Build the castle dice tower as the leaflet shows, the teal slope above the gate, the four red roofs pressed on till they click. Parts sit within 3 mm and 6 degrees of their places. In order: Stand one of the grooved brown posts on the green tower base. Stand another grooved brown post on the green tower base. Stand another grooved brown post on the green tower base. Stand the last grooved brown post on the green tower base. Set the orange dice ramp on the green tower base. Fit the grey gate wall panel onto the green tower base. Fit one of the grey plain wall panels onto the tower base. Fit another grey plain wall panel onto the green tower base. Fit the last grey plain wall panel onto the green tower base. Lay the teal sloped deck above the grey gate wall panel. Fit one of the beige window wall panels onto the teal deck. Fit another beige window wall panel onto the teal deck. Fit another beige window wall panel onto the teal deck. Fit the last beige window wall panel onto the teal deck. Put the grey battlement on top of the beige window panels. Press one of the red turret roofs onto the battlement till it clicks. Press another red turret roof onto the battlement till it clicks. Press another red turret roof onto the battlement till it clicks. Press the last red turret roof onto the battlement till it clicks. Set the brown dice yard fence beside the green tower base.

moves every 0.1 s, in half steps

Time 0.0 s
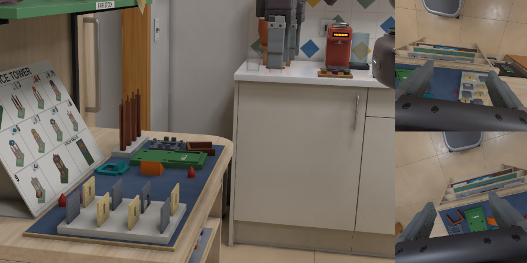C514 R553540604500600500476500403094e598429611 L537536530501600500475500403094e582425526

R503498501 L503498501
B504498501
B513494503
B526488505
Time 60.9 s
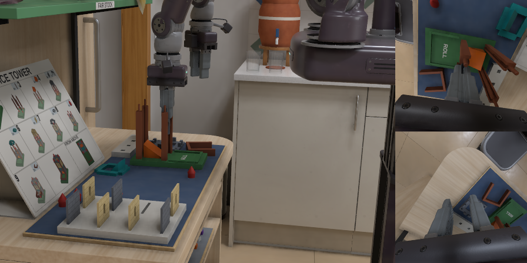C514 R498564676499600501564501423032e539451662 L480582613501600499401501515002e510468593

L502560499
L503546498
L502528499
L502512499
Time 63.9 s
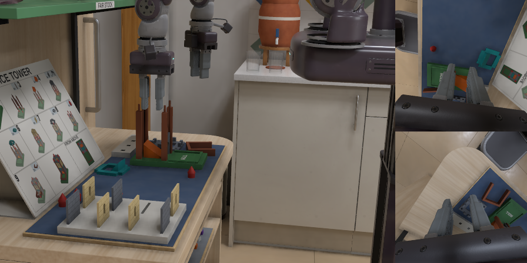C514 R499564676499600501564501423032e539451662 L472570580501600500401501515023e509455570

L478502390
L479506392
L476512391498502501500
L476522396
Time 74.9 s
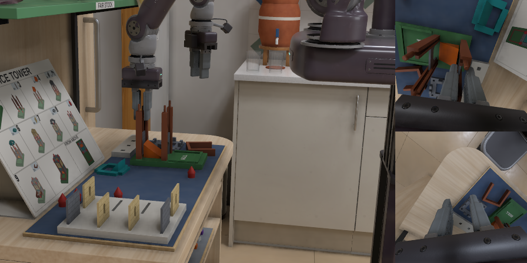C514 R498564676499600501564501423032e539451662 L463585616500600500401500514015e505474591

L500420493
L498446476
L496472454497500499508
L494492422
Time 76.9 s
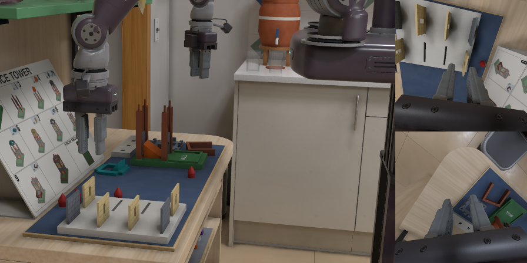C514 R498564675499600501564501423032e539451662 L446582521500600500401500517023e496477534

L466550418499500503500
L477544444
L487536470
L495520491
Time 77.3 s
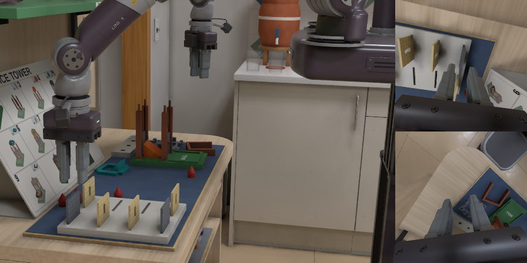C514 R498564675499600501564501423032e539451662 L441591509500600501401500517023e494492527

hold
L501496502
hold
hold
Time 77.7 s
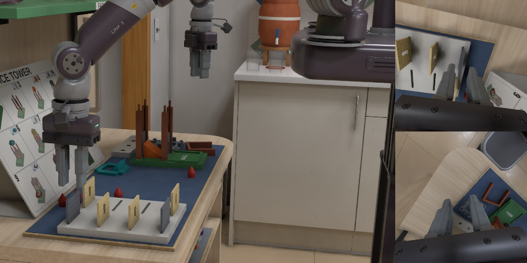C514 R498564675499600501564501423032e539451662 L441592508499600500401499517023e494493527

hold
hold
L502498503
hold
hold
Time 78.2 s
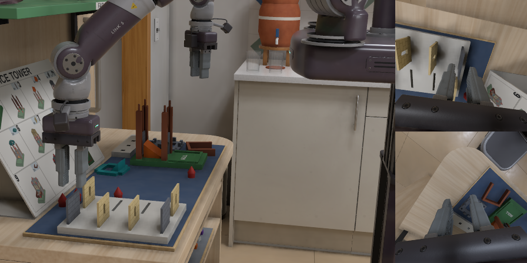C514 R498564675499600501564501423032e539451662 L441592509499600500401499517023e494493527

hold
L503512501499500498500
L503526501
L501534502499502498500
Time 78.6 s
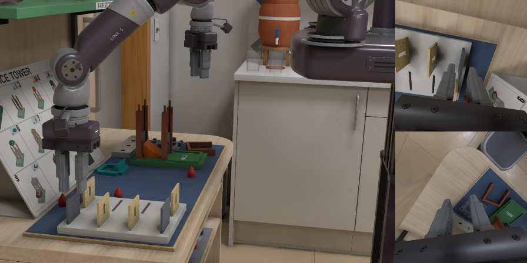C514 R498564675499600501564501423032e539451662 L441596509500600500402500517023e494496527

L501528502
L504516502500500500500
hold
hold
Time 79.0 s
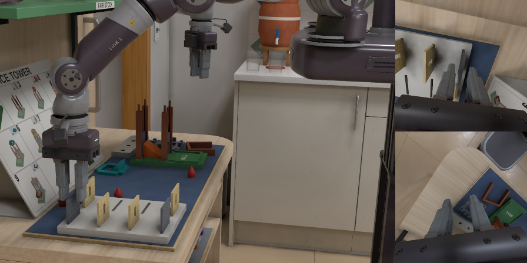C514 R498564675499600501564501423032e539451662 L441599509501600500402501518023e494501527

L503496501500500500476
hold
hold
hold
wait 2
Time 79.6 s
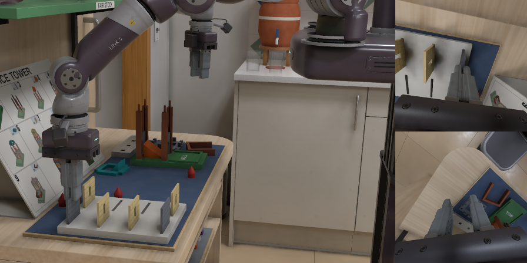C514 R498564675499600501564501423032e539451662 L441599509501600500402501518002e494501527

L503480501
L505464501500498500500
L514452504500492500500
L523454507500484500500
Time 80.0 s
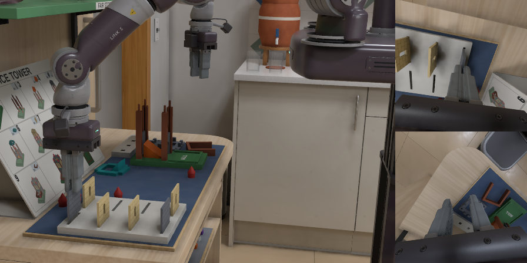C514 R498564675499600501564501423032e539451662 L441594509501600500401501515002e494494527

L532452519500476500500
L535454533500468500500
L536458553500464500500
L530464571502462499500
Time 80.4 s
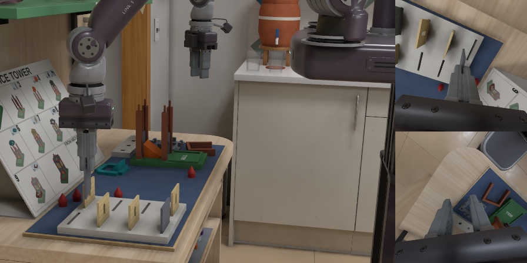C514 R499564675499600501564501423032e539451662 L448585515500600499400500494002e496479531

L526466584502462499500
L524468593502460499500
L526470596502460499500
L525470594502460499500
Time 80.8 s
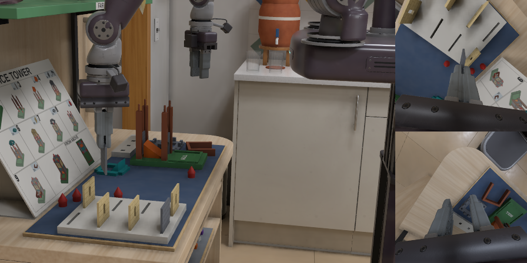C514 R498564675499600501564501423032e539451662 L453578533500600500406500467002e499468541

L525470594502462499500
L523470595502460499500
L523472595502460499500
L523472595502460499500
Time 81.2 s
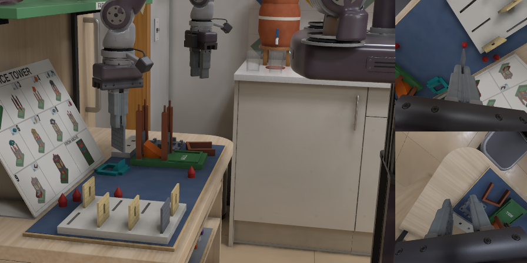C514 R498564675499600501564501423032e539451662 L458573552500600500419500441002e502461553

L522470594502462499500
L523470595502462499500
L523470595502460499500
L523470595500460500500
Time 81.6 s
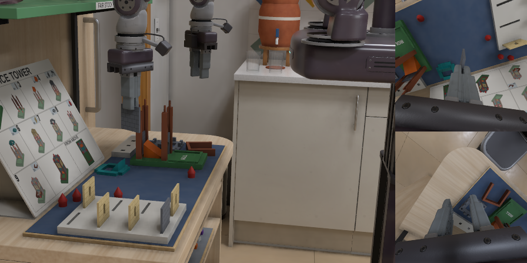C514 R498564676499600501564501423032e539451662 L461568568500600499435500424002e506455564

L523470595500460500500
L524472593502462499500
L524472593502462499500
L522472594502462499500
